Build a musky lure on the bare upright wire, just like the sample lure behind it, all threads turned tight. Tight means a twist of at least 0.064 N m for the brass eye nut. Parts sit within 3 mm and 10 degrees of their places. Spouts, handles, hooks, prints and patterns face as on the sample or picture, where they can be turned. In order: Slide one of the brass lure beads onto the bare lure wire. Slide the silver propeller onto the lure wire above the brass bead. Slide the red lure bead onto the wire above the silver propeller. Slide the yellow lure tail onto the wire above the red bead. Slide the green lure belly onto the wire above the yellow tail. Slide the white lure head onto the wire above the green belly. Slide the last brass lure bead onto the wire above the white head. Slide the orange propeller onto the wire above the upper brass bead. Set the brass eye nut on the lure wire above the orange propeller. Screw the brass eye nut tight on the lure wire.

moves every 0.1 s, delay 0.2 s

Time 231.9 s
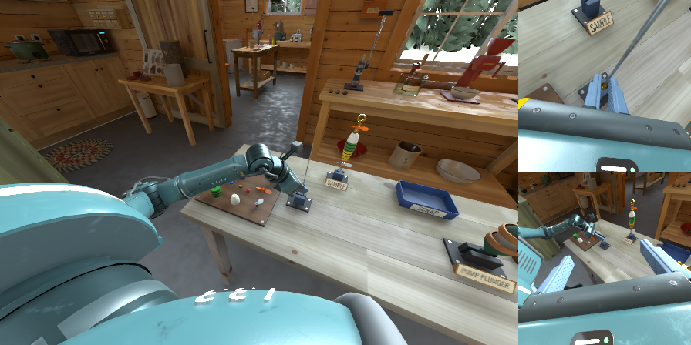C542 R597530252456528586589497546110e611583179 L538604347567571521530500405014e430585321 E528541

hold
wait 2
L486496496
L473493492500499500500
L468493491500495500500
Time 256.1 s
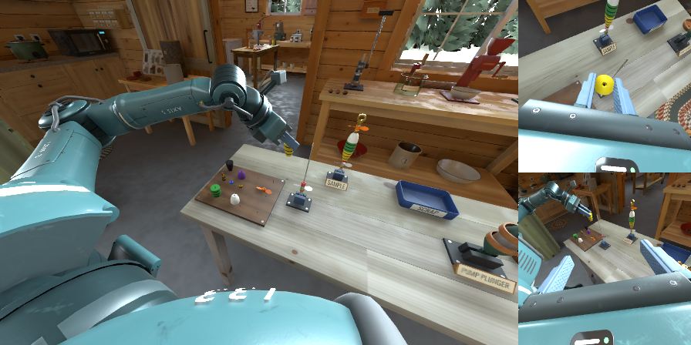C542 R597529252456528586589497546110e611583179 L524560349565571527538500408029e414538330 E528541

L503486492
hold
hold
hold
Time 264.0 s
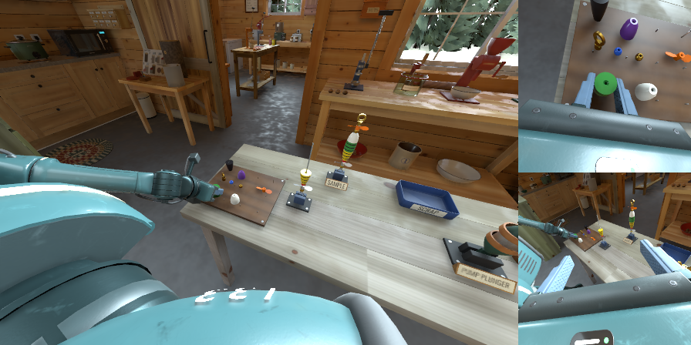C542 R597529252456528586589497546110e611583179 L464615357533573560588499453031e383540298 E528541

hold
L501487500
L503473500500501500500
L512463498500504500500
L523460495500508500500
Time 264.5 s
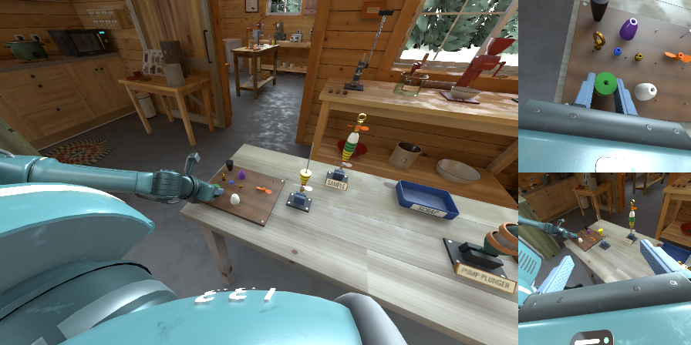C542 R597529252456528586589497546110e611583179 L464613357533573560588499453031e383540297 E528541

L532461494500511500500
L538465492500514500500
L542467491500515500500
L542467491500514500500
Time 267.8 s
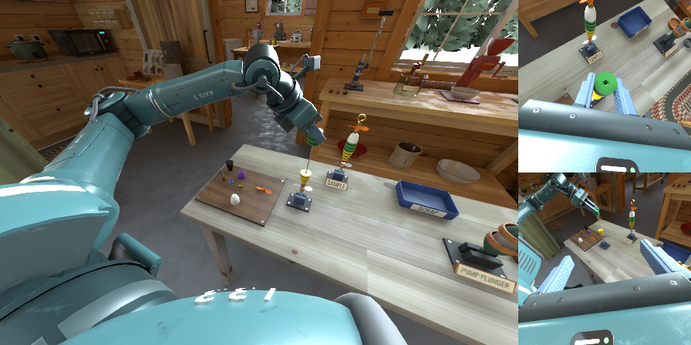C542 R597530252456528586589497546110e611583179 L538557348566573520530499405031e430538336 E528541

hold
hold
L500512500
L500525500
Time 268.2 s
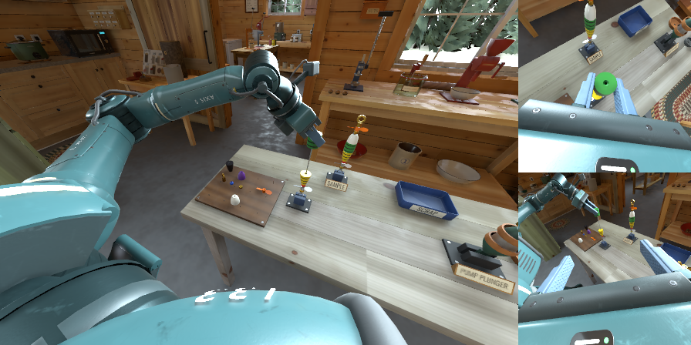C542 R597530252456528586589497546110e611584179 L538559348566573520530499405031e430539336 E528541

L500536500
L500539500
L500537500
L500531500
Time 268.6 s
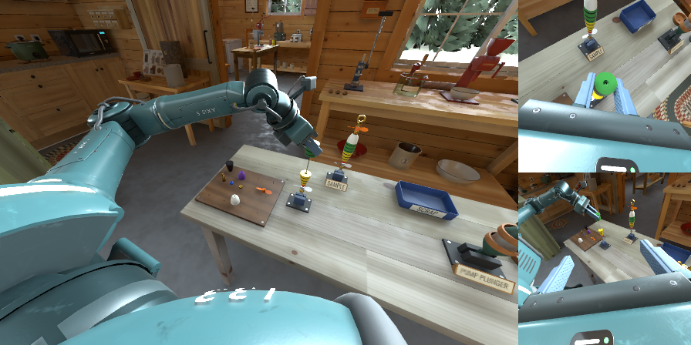C542 R597530252456528586589497546110e611584179 L538568348566573520530499405031e428544336 E528541

L500522500
L500513500
L499506500
hold
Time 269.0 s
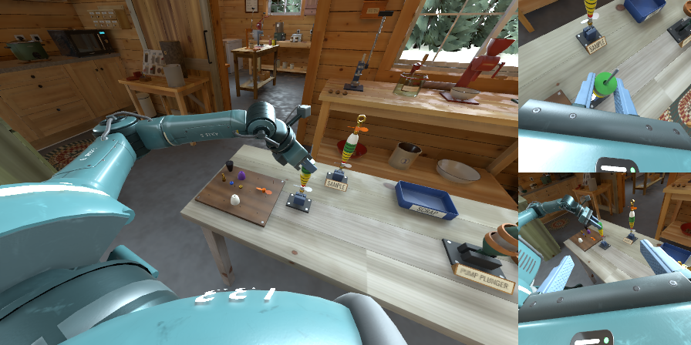C542 R597530252456528586589497546110e611583179 L538581347566573520530499405031e427550335 E528541

hold
hold
L501500500500500501517
hold
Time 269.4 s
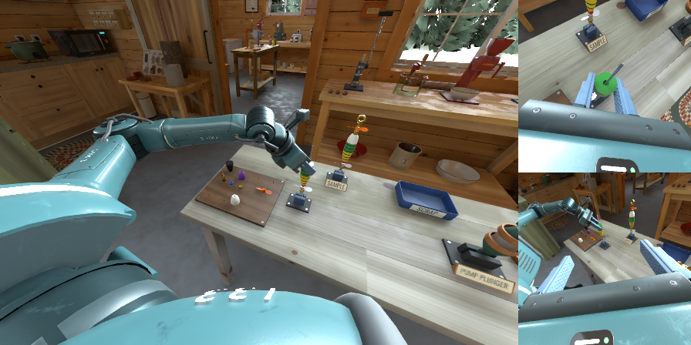C542 R597530252456528586589497546110e611583179 L538583348566573520530499405031e427550334 E528541

L500500500500500500500
hold
hold
hold
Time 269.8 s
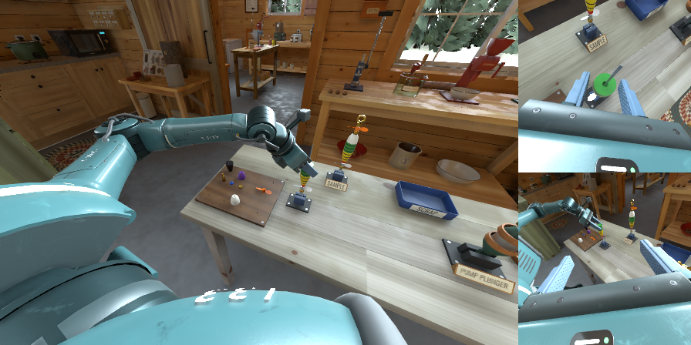C542 R597530252456528586589497546110e611583179 L538583348565573520530499405048e427550335 E528541

L487497496
L473495492
L462496491500497500500
L459501493500492500500
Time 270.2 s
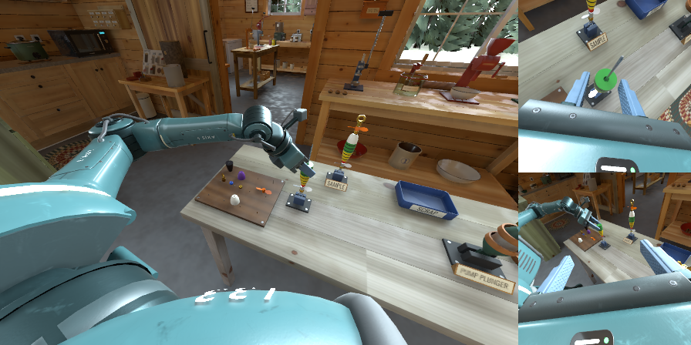C542 R597530252456528586589497546110e611583179 L534582346565573520530499405048e425550334 E528541

L461508497500487500500
L465514501500484500500
L466517504500482500500
L466518505500482500500
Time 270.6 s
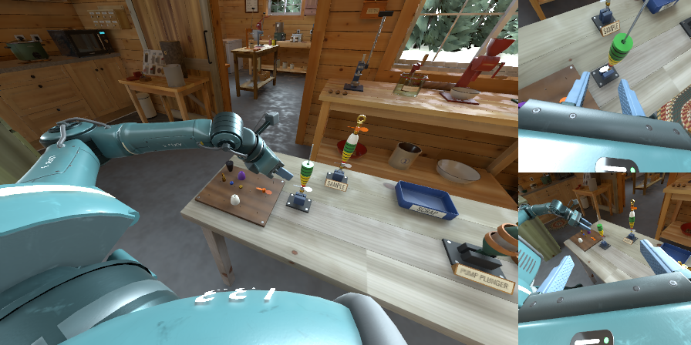C542 R597530252456528586589497546110e611584179 L518583344562573529543499410048e410549326 E528541

L466518504500482501500
L466518504500481501500
L466518504500481500500
L466518504500482500500
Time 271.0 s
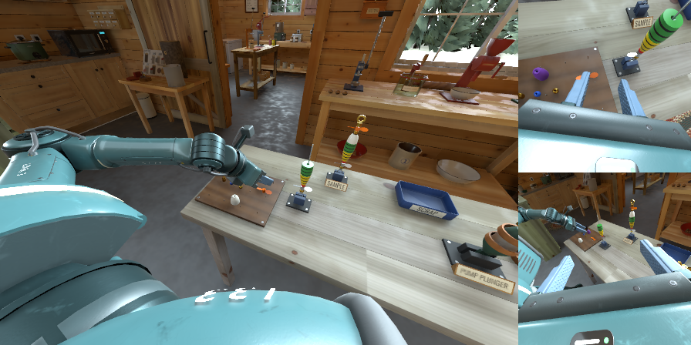C542 R597530252456528586589497546110e611584179 L503591346552573545566499425048e400549319 E528541

L466517503500482500500
L466517503500482500500
L472514502500485500500
L479511502500489501500
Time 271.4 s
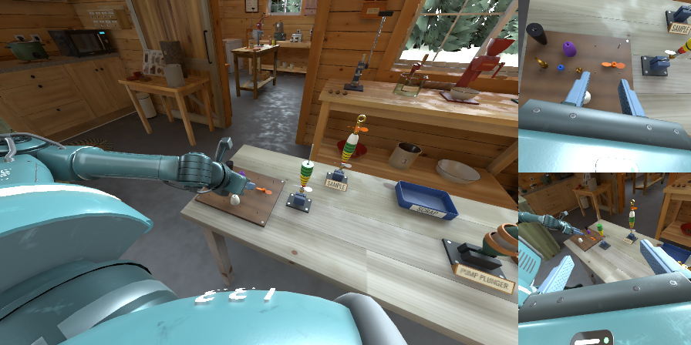C542 R597530252456528586589497546110e611584179 L488599348538573557584499446048e394549312 E528541

L489506501500494501500
L496502501
hold
hold
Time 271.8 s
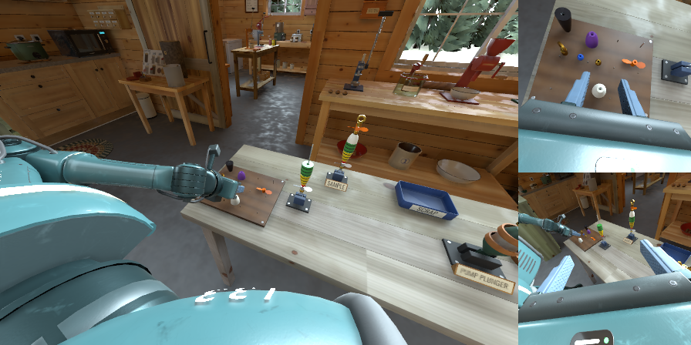C542 R597530252456528586589497546110e611584179 L481602349529573562591500458048e391548309 E528541

L500500500
hold
hold
Le498505498
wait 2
Le499505498
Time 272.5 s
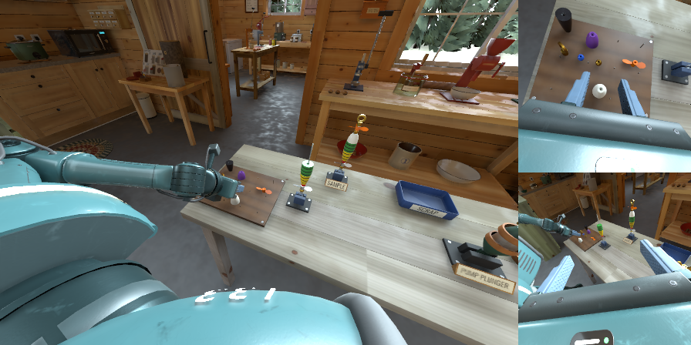C542 R597530252456528586589497546110e611583179 L481602349529573562590500457048e391548309 E528541

L500503500
L500514500
L500523500
L500529499
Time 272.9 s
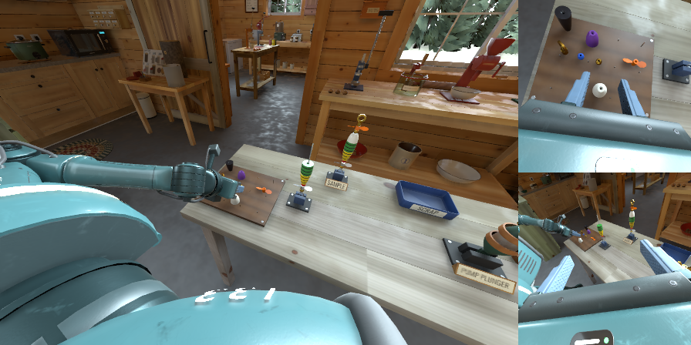C542 R597530252456528586589497546110e611583179 L481603349529573562590500457048e391550308 E528541

L500527499e504515500
L501520500500500499500e501519495
L500513500e500520491
L499506500500499500500e499512494
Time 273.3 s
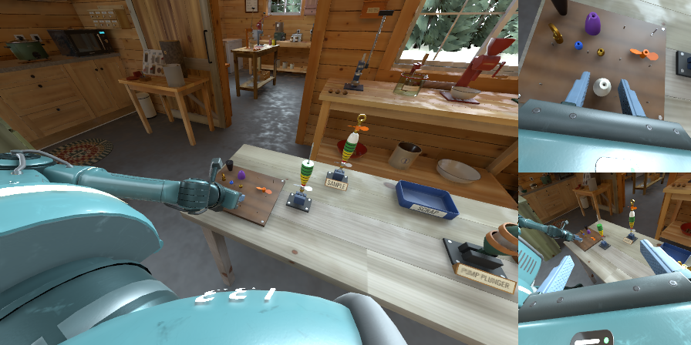C542 R597530252456528586589497546110e611583179 L481614349529573562591500457048e392555309 E528541

L499502500e500504498
hold
hold
L500500500500500500460
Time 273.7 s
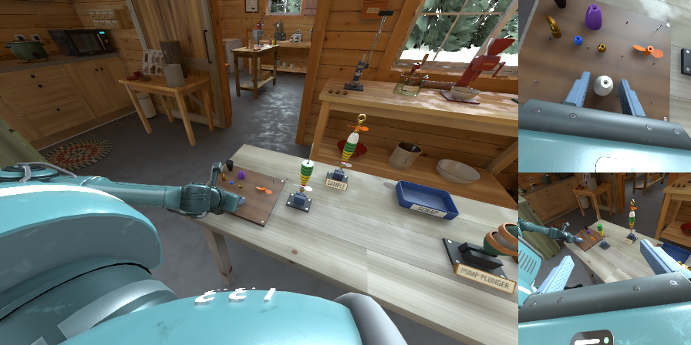C542 R597530252456528586589497546110e611583179 L481617349529573562591499458048e392560307 E528541

L500500500500500500460
L500500500500500500460
L500500500500500500465
hold
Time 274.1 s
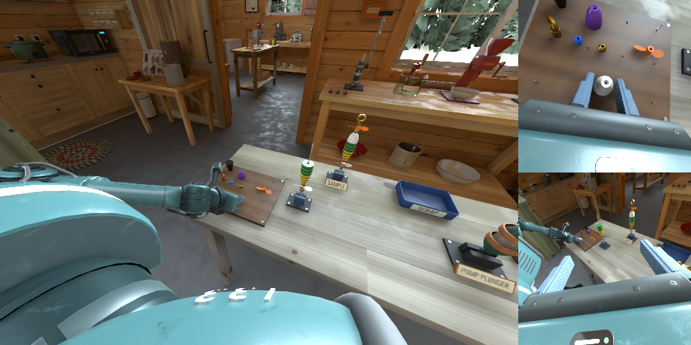C542 R597530252456528586589497546110e611583179 L481617349529573562591499458031e392560307 E528541

hold
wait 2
L501486500
L503471500500501500500
L510462499500505500500
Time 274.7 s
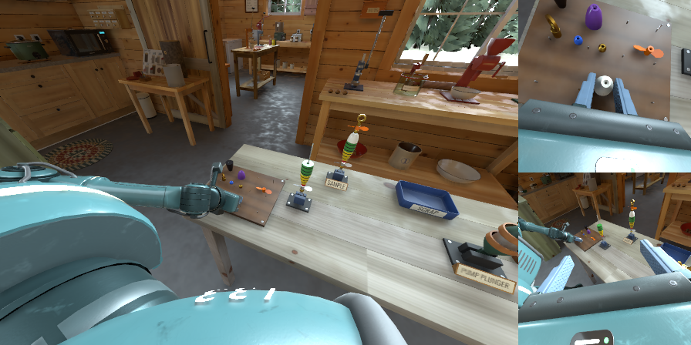C542 R597530252456528586589497546110e611583179 L481616349529573562591499458030e392560307 E528541

L519459498500510500500
L527458497500514500500
L532460496500517500500
L535462496500518500500
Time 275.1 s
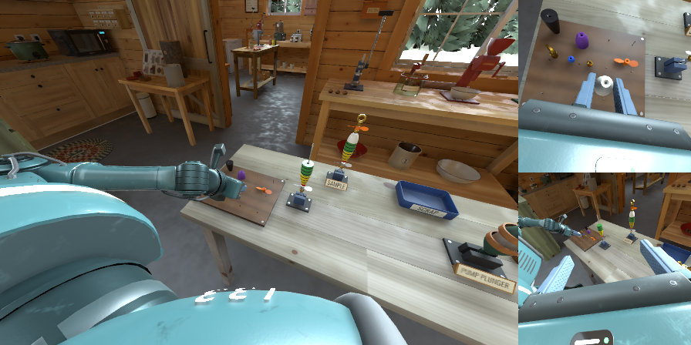C542 R597530252456528586589497546110e611583179 L486600348535573559586499449030e392556308 E528541

L535463496500518500500
L534463495500518500500
L534462496500518500500
L534462495500518500500
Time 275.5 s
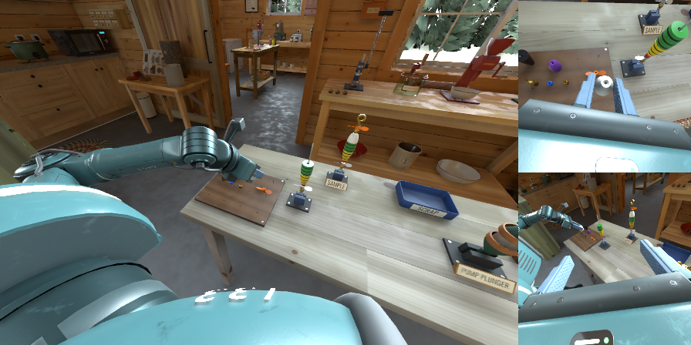C542 R597530252456528586589497546110e611583179 L501583346549573547570499428030e399560315 E528541

L534462495500518499500
L534463495500518499500
L532464495500517500500
L527470496500514500500
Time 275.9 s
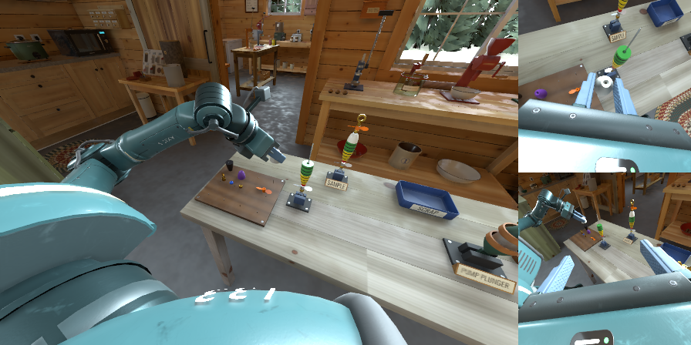C542 R597530252456528586589497546110e611583179 L516567344560573532548499412030e413561326 E528541

L520477497500511500500
L510488498
L503496499500502499500
hold
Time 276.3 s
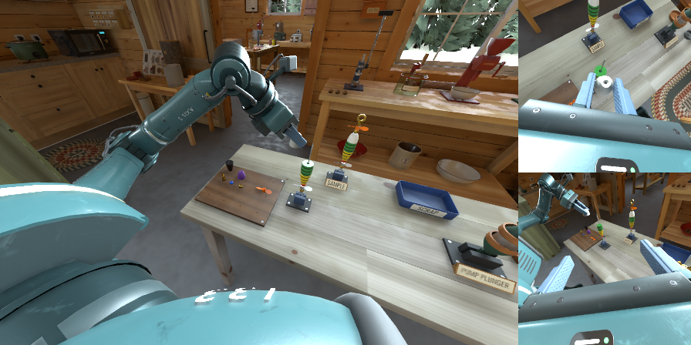C542 R597530252456528586589497546110e611583179 L526555342565573520530499405030e428558333 E528541

hold
L506501503
L512501506
L519500509
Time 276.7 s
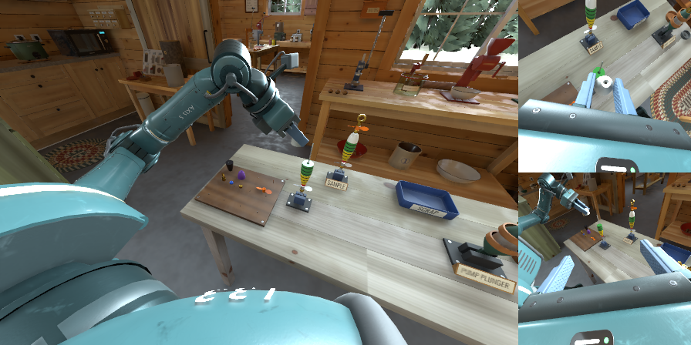C542 R597530252456528586589497546110e611583179 L526555342566573520529499404030e428558333 E528541

L522500510
L520501509
L515503507
L509503505
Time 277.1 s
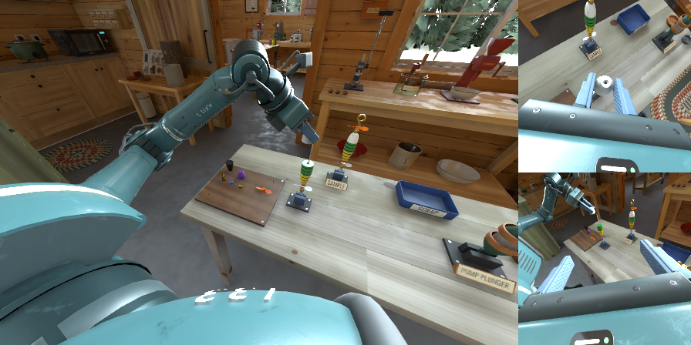C542 R597530252456528586589497546110e611583179 L534555346566573519529499404030e435558335 E528541

L504505502
L502506500
L500507500
L500507500
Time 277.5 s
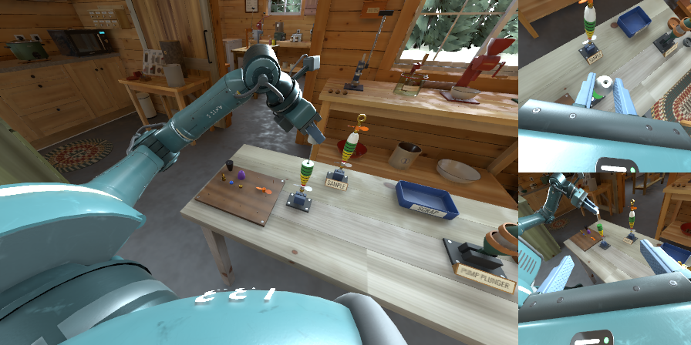C542 R597530252456528586589497546110e611583179 L538557347566573520529499404030e439559336 E528541

L500506500
L500504500
hold
hold
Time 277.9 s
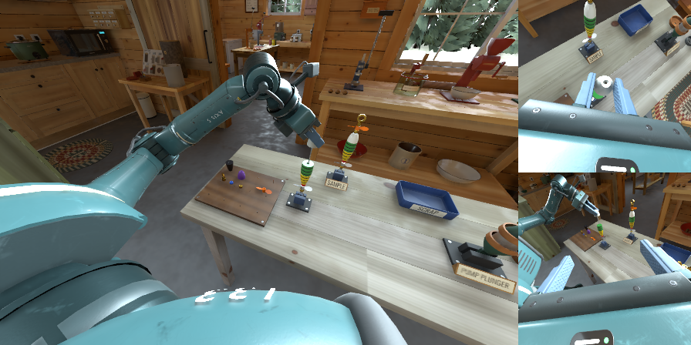C542 R597530252456528586589497546110e611583179 L538559347566573520529499404030e438560336 E528541

hold
L500512500
L500525500
L500531500
L500529500
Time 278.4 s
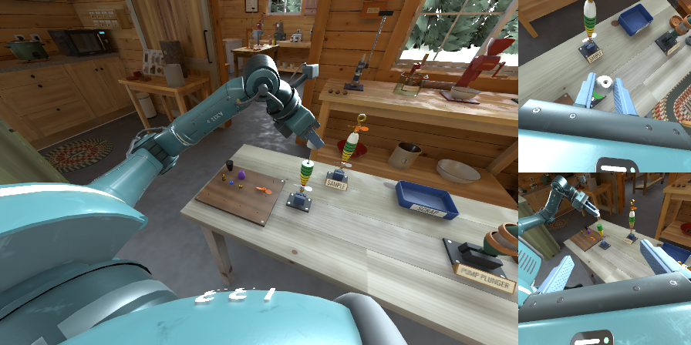C542 R597530252456528586589497546110e611583179 L538561347566573520530499404030e438561335 E528541

L500522500
L500514500
hold
hold
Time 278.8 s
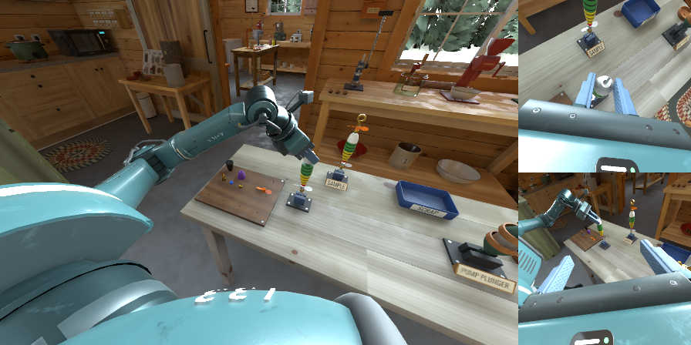C542 R597530252456528586589497546110e611583179 L538573347566572520529499404030e434567333 E528541

L500500500
hold
L500500500500500500516
hold
hold
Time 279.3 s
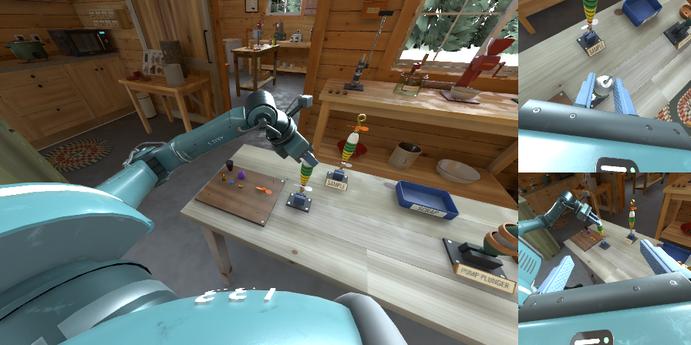C542 R597530252456528586589497546110e611583179 L538575347566573520529499404030e434568332 E528541

hold
hold
hold
L488498496
L475496493
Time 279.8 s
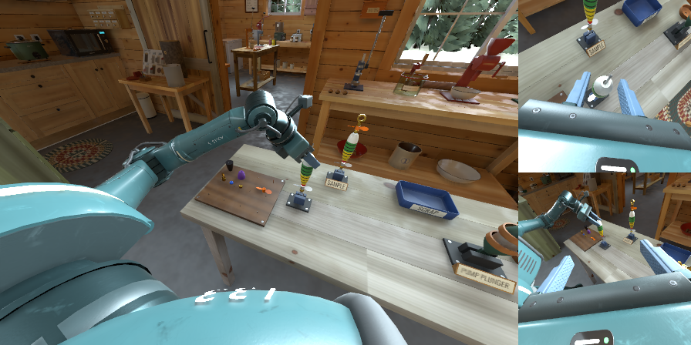C542 R597530252456528586589497546110e611583179 L538575347566573520529499404046e434568332 E528541

L463498494500498500500
L457504498500497500500
L457515507500494500500
L460523515500492500500
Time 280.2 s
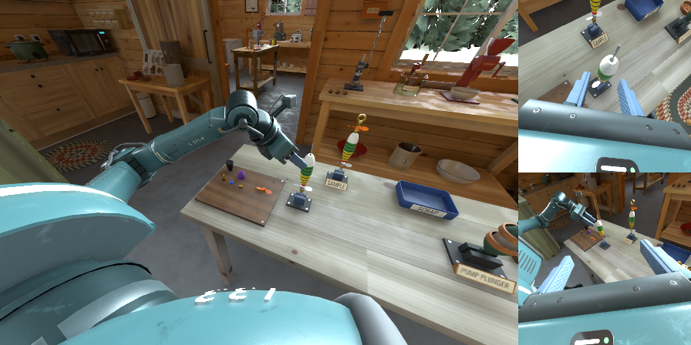C542 R597530252456528586589497546110e611583179 L526574345566572521531499405046e425566330 E528541

L462527520500492500500e460488476
L463528520500492500500
L462529520500491500500
L462529520500491500500
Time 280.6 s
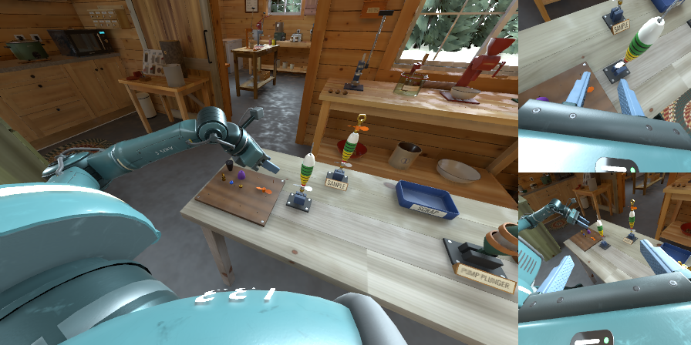C542 R597530252456528586589497546110e611583179 L509584352563572528542499409046e405563320 E528541

L462528519500491500500
L464526518500492500500
L470522515500493500500
L478517512500495500500
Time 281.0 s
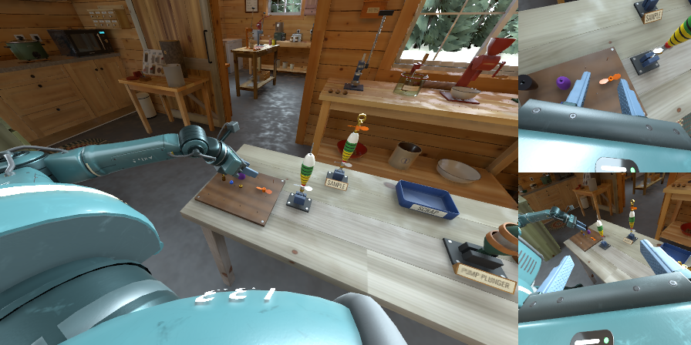C542 R597529252456528586589497546110e611583179 L493596360559572536553499415046e393555310 E528541

L488509506
L496503502500499501500
hold
hold
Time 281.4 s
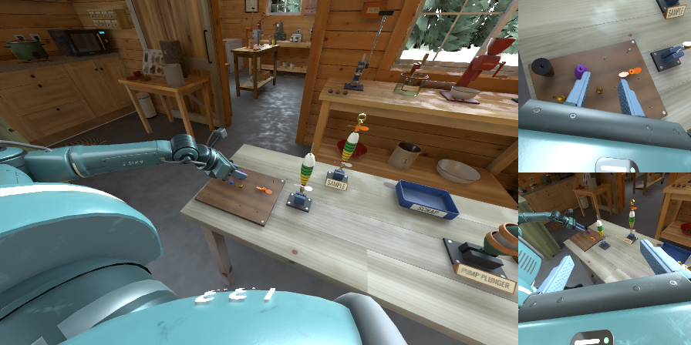C542 R597529252456528586589497546110e611583179 L485602365557572540558499419046e389550306 E528541

L501512500500500500482
L501525500
L500531500
L500529499
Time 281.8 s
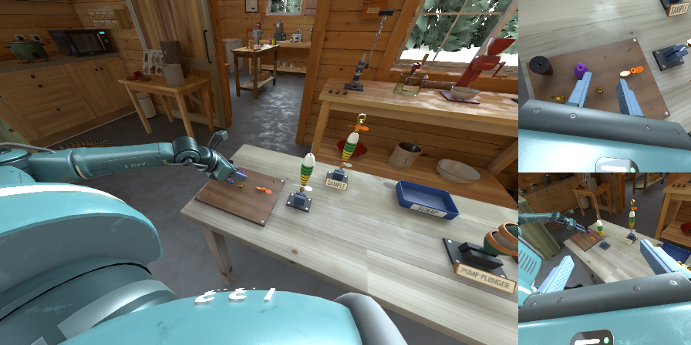C542 R597529252456528586589497546110e611583179 L486605365557572540558499419038e389551307 E528541

L500522499
L500514500
L499507500
hold
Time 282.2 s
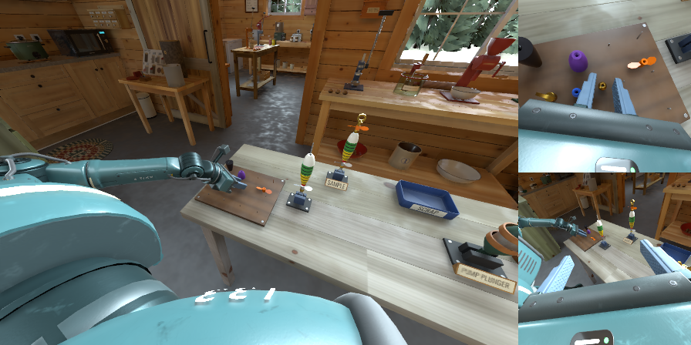C542 R597529252456528586589497546110e611583179 L486616364557572540558499419028e391556307 E528541

L500500500
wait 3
L500500500500500500472
hold
hold
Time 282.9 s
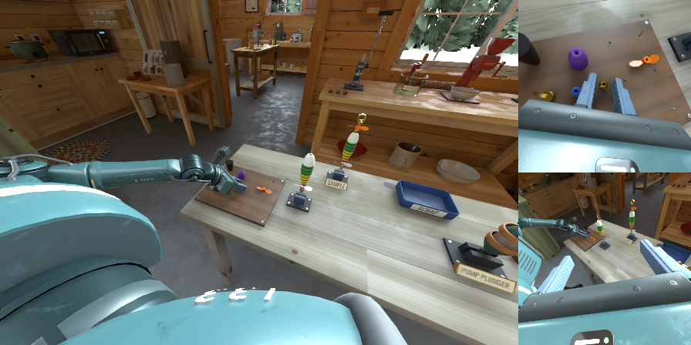C542 R597529252456528586589497546110e611583179 L485617364556572540558499419028e391557307 E528541

hold
hold
hold
hold
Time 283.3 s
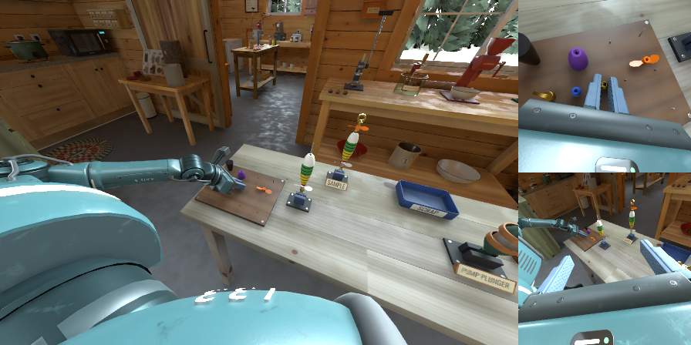C542 R597529252456528586589497546110e611583179 L485617364557572540558499419013e391557307 E528541

hold
L501487500
L503472499
L509461496500502500500
L517458492500504500500
L525458488500506500500
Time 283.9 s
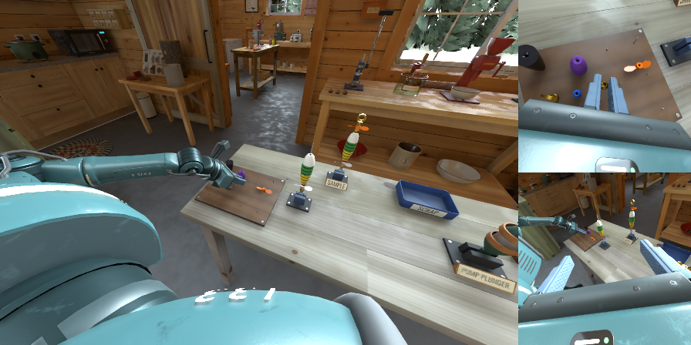C542 R597529252456528586589497546110e611583179 L486609364557572540558499419013e390555307 E528541

L531460486500507500500
L533462485500507500500e519511519
L532463486500507500500e523511521
L532462485500507500500
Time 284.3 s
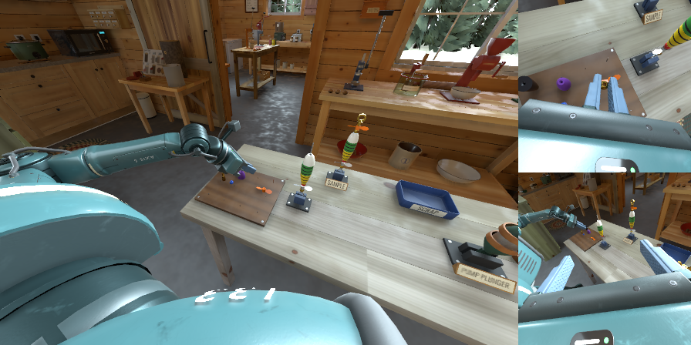C542 R597529252456528586589497546110e611583179 L497592359560572535551499414013e394556311 E528541

L532462485500507500500
L533462485500506500500
L533463486500506500500
L532463486500507500500
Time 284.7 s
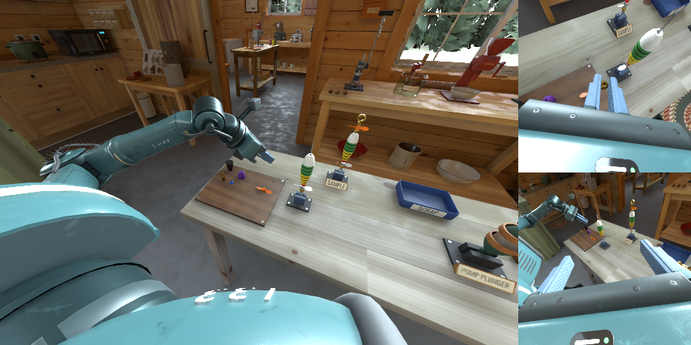C542 R597530252456528586589497546110e611583179 L511575352563573528542500409013e405561320 E528541

L530464486500507499500
L525469488500506499500
L519477491500504500500
L511488495500502500500
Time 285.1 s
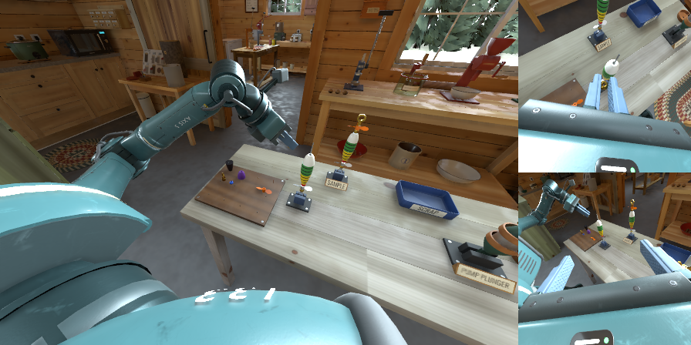C542 R597530252456528586589497546110e611583179 L524560346565572522532500405013e422560331 E528541

hold
hold
hold
L505500502
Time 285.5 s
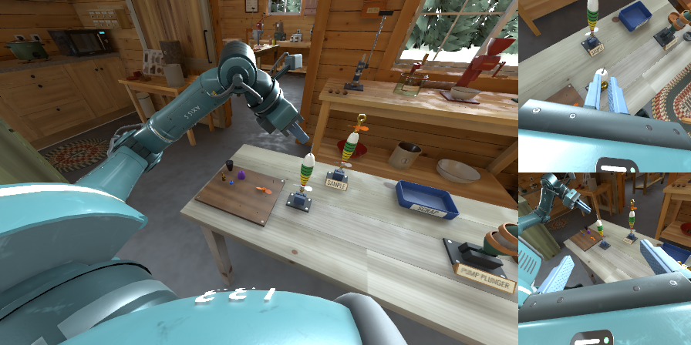C542 R597530252456528586589497546110e611583179 L528555344566573520530500405013e430558334 E528541

L510500503
L515500505
L518500506
L517501506
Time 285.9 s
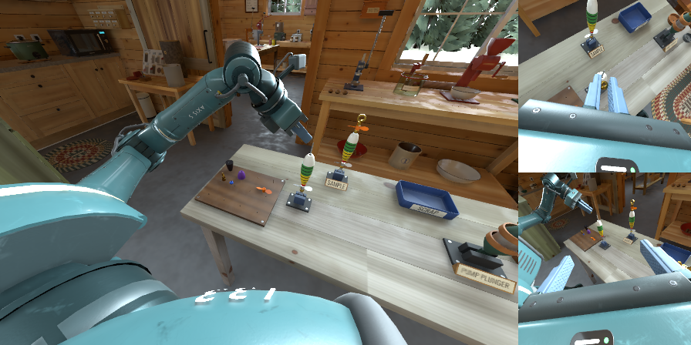C542 R597530252456528586589497546110e611583179 L531555345566572520530500405013e432558335 E528541

L513502505
L508504503
L503505501
L501506500
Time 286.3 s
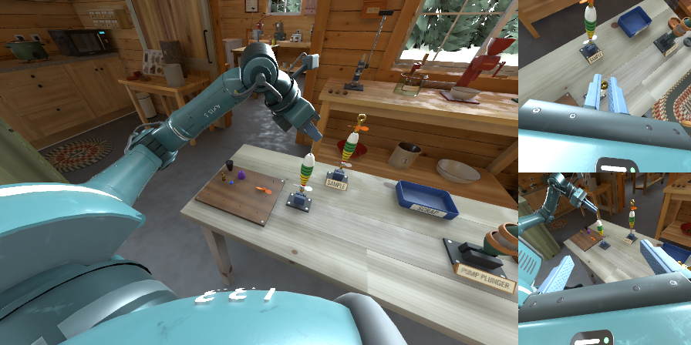C542 R597530252456528586589497546110e611583179 L537556347566572520530500405013e438558336 E528541

L500506500
L500506500
L500506500
L500505500
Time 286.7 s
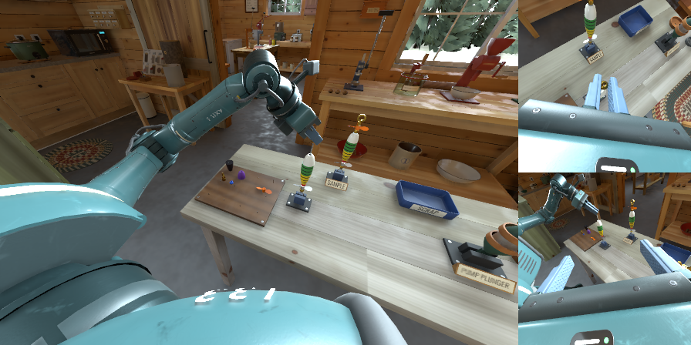C542 R597530252456528586589497546110e611583179 L538558347566572521530500405013e438559336 E528541

hold
hold
hold
L500510500
L500519500
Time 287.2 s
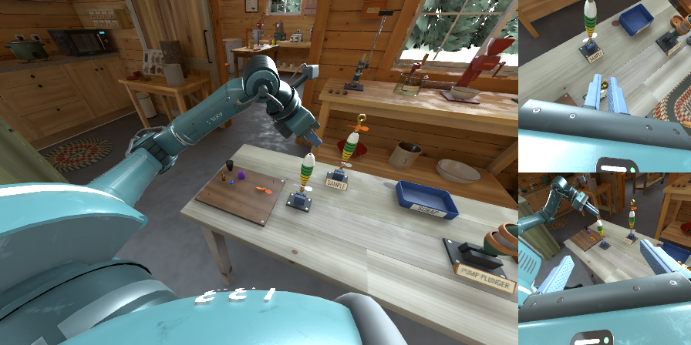C542 R597530252456528586589497546110e611583179 L538560347566572520530500405013e438560335 E528541

L500519500
L500513500
L500507500
hold
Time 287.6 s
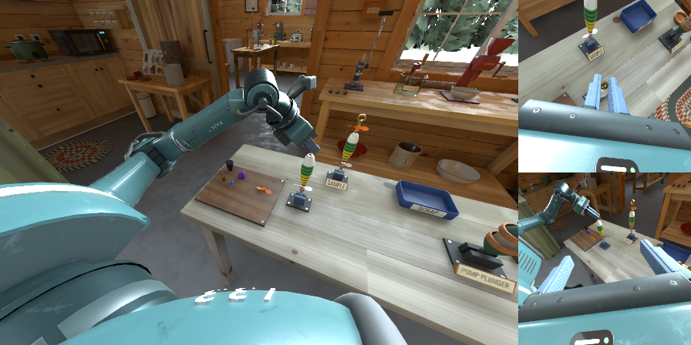C542 R597530252456528586589497546110e611583179 L538566347566572520530500405013e436563334 E528541

hold
L500500500500500500515
hold
hold
